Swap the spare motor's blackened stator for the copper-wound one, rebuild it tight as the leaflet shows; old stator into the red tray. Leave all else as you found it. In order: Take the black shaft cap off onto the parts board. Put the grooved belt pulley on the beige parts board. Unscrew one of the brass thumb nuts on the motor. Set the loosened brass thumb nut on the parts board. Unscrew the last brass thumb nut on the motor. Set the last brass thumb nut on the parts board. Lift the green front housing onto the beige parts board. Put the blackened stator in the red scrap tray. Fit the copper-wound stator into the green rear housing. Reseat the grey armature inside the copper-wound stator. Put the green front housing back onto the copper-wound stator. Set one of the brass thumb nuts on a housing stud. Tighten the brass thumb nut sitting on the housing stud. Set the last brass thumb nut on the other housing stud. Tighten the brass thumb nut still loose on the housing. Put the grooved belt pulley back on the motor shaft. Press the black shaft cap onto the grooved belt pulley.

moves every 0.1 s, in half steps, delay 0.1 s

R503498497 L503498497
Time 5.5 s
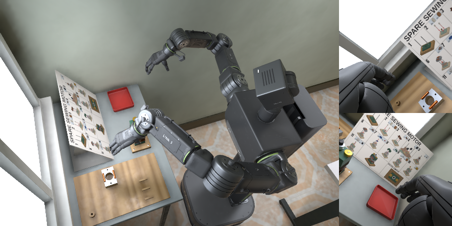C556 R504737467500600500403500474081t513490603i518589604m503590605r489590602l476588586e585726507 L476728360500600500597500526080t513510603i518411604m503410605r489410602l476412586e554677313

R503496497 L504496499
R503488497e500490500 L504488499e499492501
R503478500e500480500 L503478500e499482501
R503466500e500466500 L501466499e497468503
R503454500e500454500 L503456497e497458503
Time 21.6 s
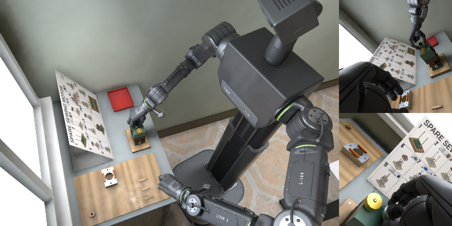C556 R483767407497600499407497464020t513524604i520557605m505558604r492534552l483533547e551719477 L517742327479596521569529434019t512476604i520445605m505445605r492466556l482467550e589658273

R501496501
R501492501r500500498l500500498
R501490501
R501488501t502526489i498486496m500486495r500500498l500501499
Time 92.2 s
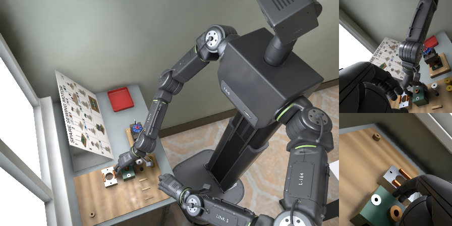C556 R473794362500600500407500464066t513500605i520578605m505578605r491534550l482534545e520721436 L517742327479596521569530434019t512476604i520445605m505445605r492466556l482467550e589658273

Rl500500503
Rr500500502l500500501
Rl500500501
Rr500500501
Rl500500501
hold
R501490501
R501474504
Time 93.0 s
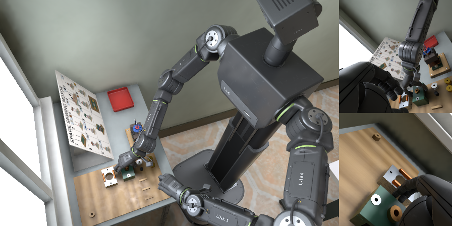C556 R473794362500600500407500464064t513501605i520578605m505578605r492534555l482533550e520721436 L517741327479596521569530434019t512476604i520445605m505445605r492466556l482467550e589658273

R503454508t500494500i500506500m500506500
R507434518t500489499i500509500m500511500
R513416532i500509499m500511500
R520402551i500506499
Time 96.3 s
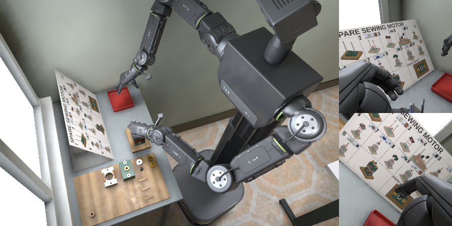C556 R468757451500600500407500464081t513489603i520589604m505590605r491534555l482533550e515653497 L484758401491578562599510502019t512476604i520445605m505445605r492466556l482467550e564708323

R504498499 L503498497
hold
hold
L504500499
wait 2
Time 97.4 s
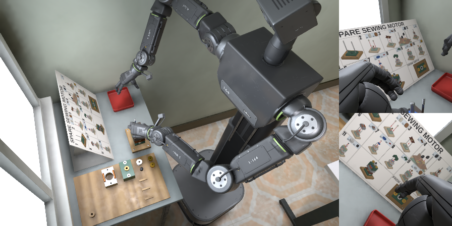C556 R468757451500600500407500464081t513489603i520590604m505590605r492532561l482532553e515653497 L484758400491578562599510502019t512476604i520445605m505445605r492466556l482467550e564708323

Rr498558535l494546534
Rr499545516l494551515
Rr501525500l496537497
Rr501509498l500515495
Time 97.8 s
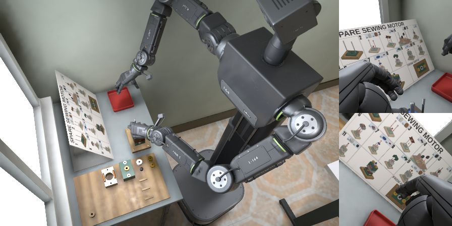C556 R468757451500600500407500464081t513489603i518590604m503590605r489584604l477577591e515653497 L484758400491578562599510502019t512476604i520445605m505445605r492466556l482467550e564708323

Rl500505498
Rl500502499 L501508507
Rl500502499 L499516513
L497528520
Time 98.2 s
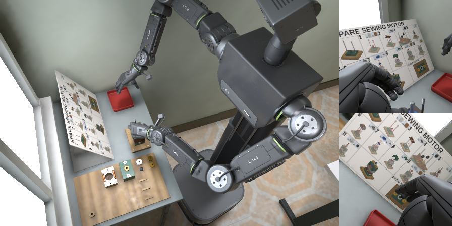C556 R468757451500600500407500464081t513489603i518590604m503590605r490590602l477587586e515653497 L484759401491578562599510502019t512476604i520445605m505445605r492466556l482467550e564709324

L496532524
L497532525
L499526521t500498500i500503500m500503500
L500518514t500495500i500505500m500505500
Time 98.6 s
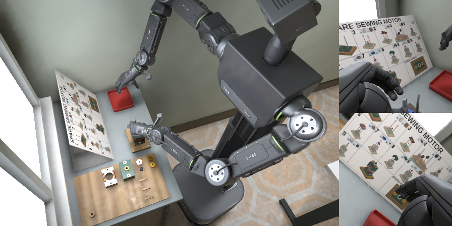C556 R468757451500600500407500464081t513489603i518590604m503590605r490590602l477588586e515653497 L483764405491578562599510502018t512476604i520445605m505445605r492466556l482467550e563710330

Lm500505500
L503504503t500496500i500505500m500505500
Lt500496500i500505500m500505500
Lt500496500i500505500m500505500
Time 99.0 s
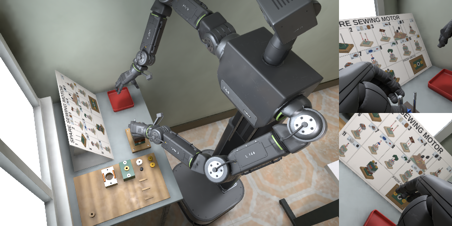C556 R468757451500600500407500464081t513489603i518590604m503590605r490590602l477588586e515653497 L482766406491578562599510502007t512471604i520451605m505452605r492466556l482467550e563711332

Lt500496500i500505500m500505500
Lt500501500i500506500m500505500
Lt501496499i499502499m500502499l500500499
Lt501491497i499503498m499503498r500500498l500500498
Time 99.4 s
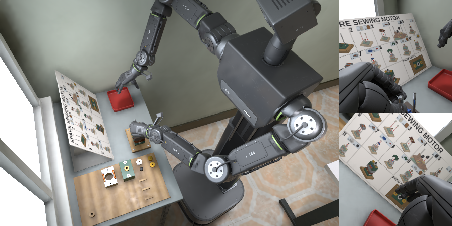C556 R468757451500600500407500464081t513489603i518590604m503590605r490590602l477588586e515653497 L482766406491578562599510502003t512471605i521455606m506455606r492466556l482467550e563711332

Lt501488496i499503497l501500498
Lt501486496i499504498m500504499r500500497l501500498
Li499505497l501500498
L504490499t501489497i499506498m500505498r500500498
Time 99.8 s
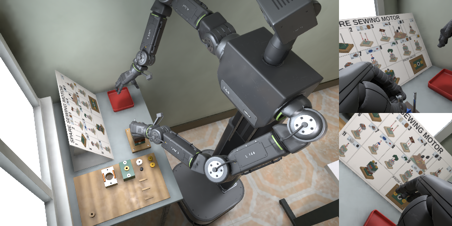C556 R468757451500600500407500464081t513489603i518590604m503590605r490590602l477588586e515653497 L482766406491578562599510502001t513469604i520454606m506455606r492466553l483467548e563711332

L504482499r500500498l500500498
L504472499
L504466499r500500498l500500498
L504456499
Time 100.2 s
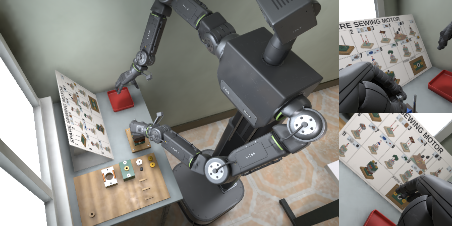C556 R468757451500600500407500464081t513489603i518590604m503590605r490590602l477588586e515653497 L482763406491578562599510502001t513469605i521455606m505456606r492466551l482467546e563710331

L504450499r500500498l500499498
L503436497e486476475
L503424497e483472472
L503414500r500499499l500499499e480466472
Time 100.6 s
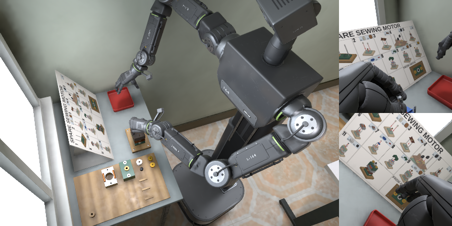C556 R468757451500600500407500464081t513489603i518590604m503590605r490590602l477588586e515653497 L483753406491578562599510502001t512469605i521456606m505455606r492466549l482466544e562707326

L503408500e480466472
L503408500e480466475
L504412499e480466478
L504426499r499499499
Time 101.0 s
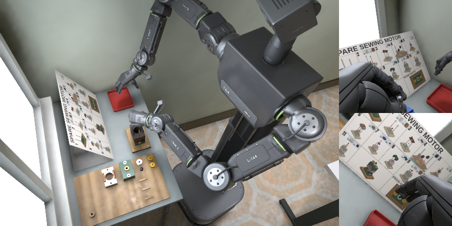C556 R468757451500600500407500464081t513489603i518590604m503590605r490590602l477588586e515653497 L482739406491578562599510502001t512469605i521456606m505455606r492466548l482465543e559702322

L504442499
L503466500
L503480500
hold
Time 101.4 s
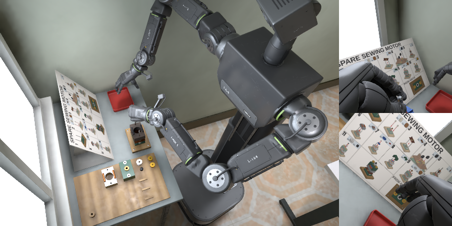C556 R468757451500600500407500464081t513489603i518590604m503590605r490590602l477588586e515653497 L482732406491578562599510502001t512469605i521456606m505455606r491465547l482465543e557699320

hold
L504498499
hold
hold
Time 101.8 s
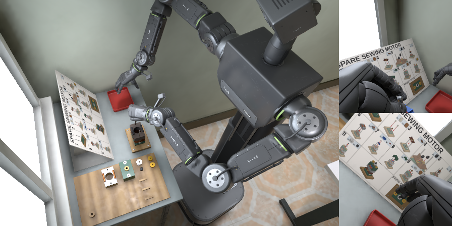C556 R468757451500600500407500464081t513489603i518590604m503590605r490590602l477588586e515653497 L482732406491578562599510502001t512469605i521456606m505455606r491465547l482465543e557699320

hold
L504498499
hold
hold
